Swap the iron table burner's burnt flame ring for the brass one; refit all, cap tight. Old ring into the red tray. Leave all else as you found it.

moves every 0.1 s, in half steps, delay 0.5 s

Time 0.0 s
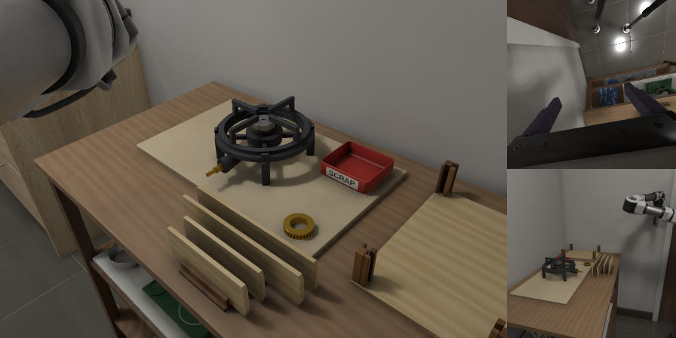C536 R474570255500600500428500570110e458528342

hold
B504500500
B515501500
B529501500
B543502500
B554502500
B561503500
B564503500
B562503499
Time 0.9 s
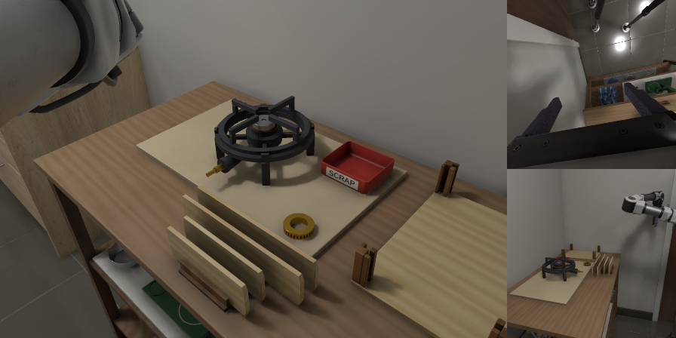C536 R477570258500600501428500570110e462528346

B556502499
B547502500
B535502500
B520501500
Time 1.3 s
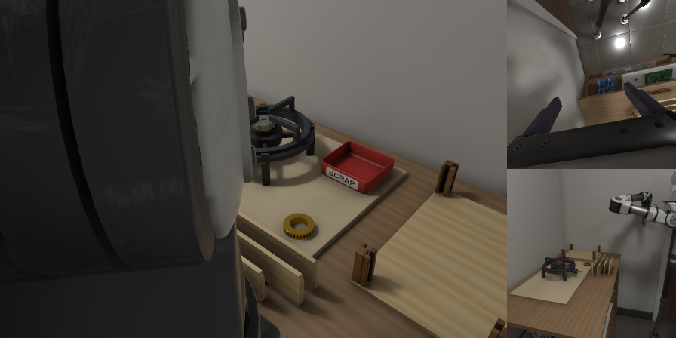C536 R493570277500600500428500570110e478528364

hold
hold
hold
hold
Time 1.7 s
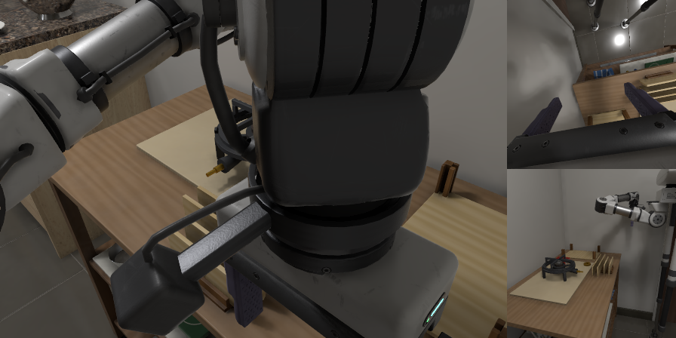C536 R507570292500600500429500570110e492528379

hold
hold
hold
R498504525500500500460
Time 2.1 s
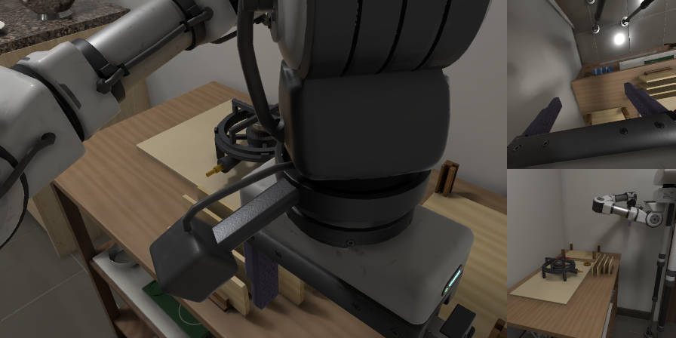C536 R508570293500600500429500570110e493528380

R497508553500500500460e445502544
R494510578500500500460e415496560
R492512591e406512564
R492514601500500500460e389514563
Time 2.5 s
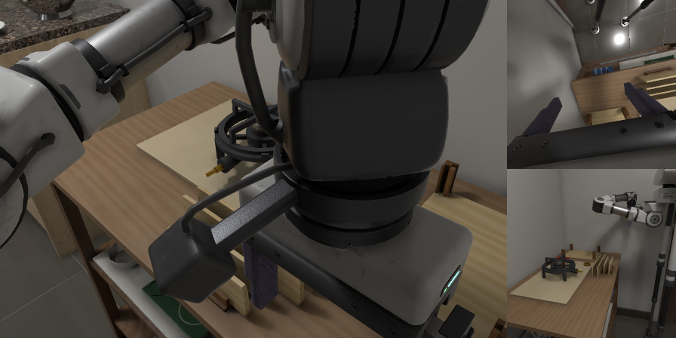C536 R508570293500600500429500570110e493528380

R493516607500500500461e378512556
R491514609e378516546
R491514607e376506534
R491514609e380506524
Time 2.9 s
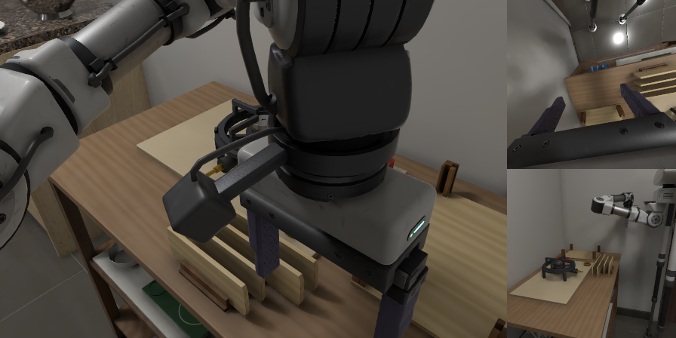C536 R507572308500600500429500570083e478529391

R491514609e391520517
R491516609e396506507
R493516609e406498499
R491514609
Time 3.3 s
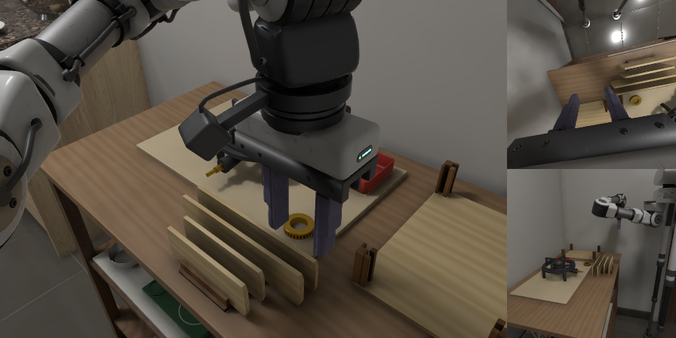C536 R505575330500600500429500570044e452532401

R491514609
R493516609e436510493
R491516607e445486488
R491514607e453488488
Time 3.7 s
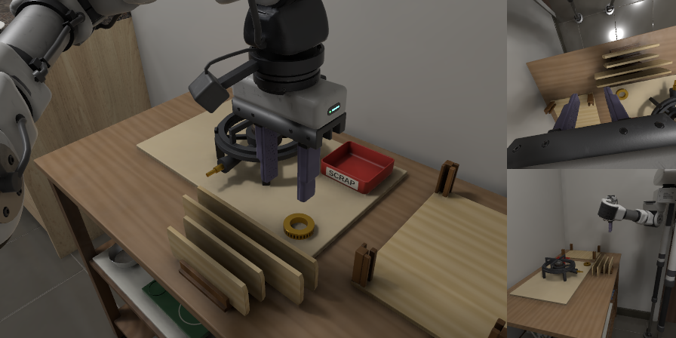C536 R503578353500600500429500570044e430534403

R491514609
R491516609
R493516609
R493516607e487512498
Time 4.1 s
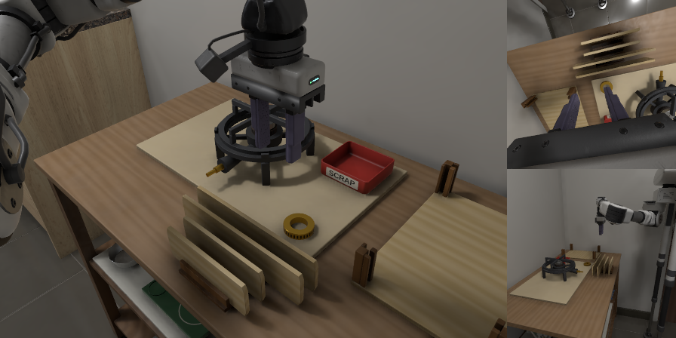C536 R501581375500600499429500570044e416536402

R493516607e498510500
R491516609e502510502
R493518607e511512504
R493522607e515512505
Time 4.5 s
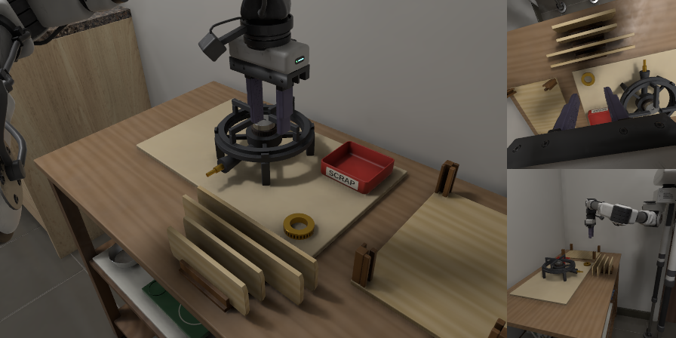C536 R499584398500600500429500570044e410539401

R494526605e521508506
R494532601
R495534594
R496534582500502500500
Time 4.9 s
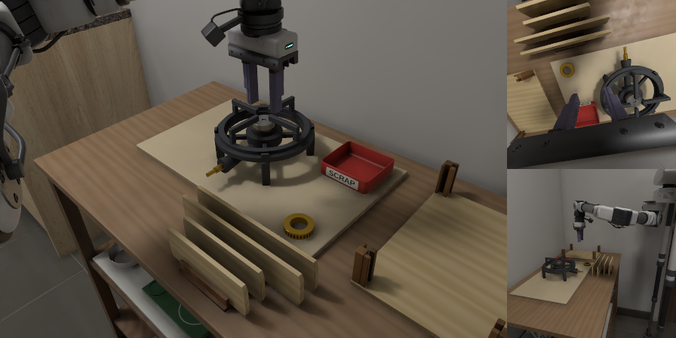C536 R497588421500600499429500570044e410542401

R498534565
R498530547
R500522533
R501512518
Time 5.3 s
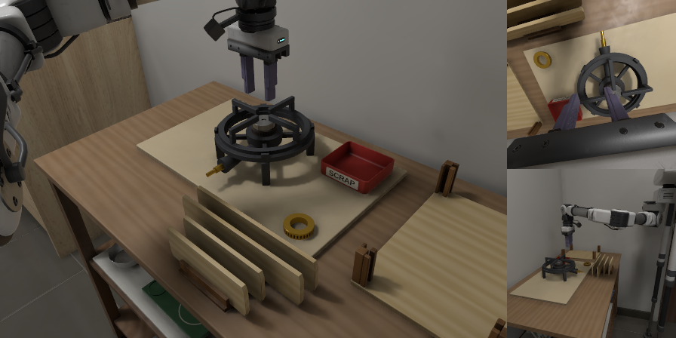C536 R495594442500600499429500570044e415545402

hold
hold
hold
hold
